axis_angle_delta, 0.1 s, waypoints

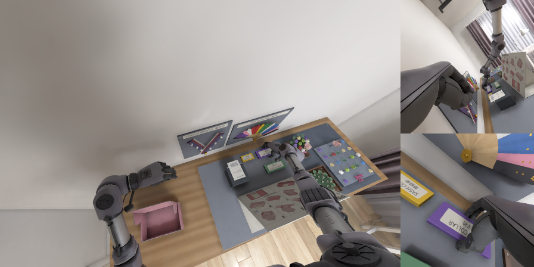R 411 -596 809, 0 0 -100, 100 0 0, 56, tips 15 11 125, 24 82 126, 5 82 125, -11 40 65, -27 38 58. L 373 52 1133, 0 -62 -79, -7 78 -62, 0, tips 15 -43 122, 21 -53 126, 5 -49 125, -12 -41 60, -27 -39 55. Base. Camera 223 -21 1722, 46 -15 -87, -32 -95 0

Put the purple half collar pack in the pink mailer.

right position: -0.2 0.1 0.6; rotation: 0.75 -0.04 -0.66 0.4; gripper: 4.1; thumb: 0.0 1.2 -0.1; index: 0.0 -0.7 -0.1; middle: 0.0 -0.6 -0.1; ring: 0.0 0.0 -0.4; little: 0.0 0.0 -0.3
left position: -0.1 0.0 0.0; rotation: 0.22 -0.90 -0.38 0.3; thumb: 0.0 -0.1 0.1; index: 0.0 0.3 0.0; middle: 0.0 0.1 -0.1; ring: 0.0 0.0 0.0; little: 0.0 0.1 -0.1
base: 0.0 0.0 0.0
